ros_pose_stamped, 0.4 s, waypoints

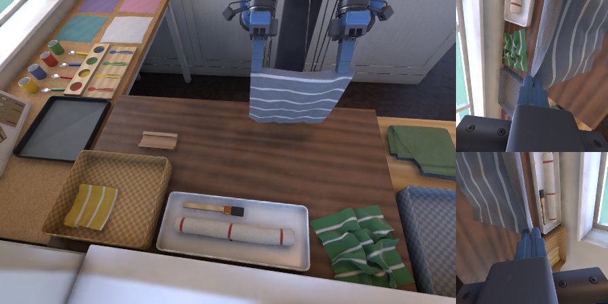R 481 -169 1113, 68 0 -73, 73 2 68, 3. L 476 55 1113, 68 2 -73, -73 -2 -68, 3. Base. Camera 987 -154 1540, -47 -12 -87, -13 99 -6
right_pose: {position: {x: 0.4812, y: -0.1692, z: 1.1129}, orientation: {x: 0.651, y: 0.664, z: 0.260, w: 0.261}}
right_gripper: {position: 0.0026}
left_pose: {position: {x: 0.4762, y: 0.0553, z: 1.1131}, orientation: {x: -0.667, y: 0.649, z: -0.253, w: 0.265}}
left_gripper: {position: 0.0026}
base: {forward: 0.0000, left: 0.0000, turn_left: 0.000}

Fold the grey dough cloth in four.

right_pose: {position: {x: 0.4836, y: -0.1708, z: 1.0872}, orientation: {x: 0.652, y: 0.664, z: 0.258, w: 0.260}}
right_gripper: {position: 0.0022}
left_pose: {position: {x: 0.4795, y: 0.0535, z: 1.0866}, orientation: {x: -0.665, y: 0.653, z: -0.253, w: 0.262}}
left_gripper: {position: 0.0021}
base: {forward: 0.0003, left: 0.0000, turn_left: 0.000}
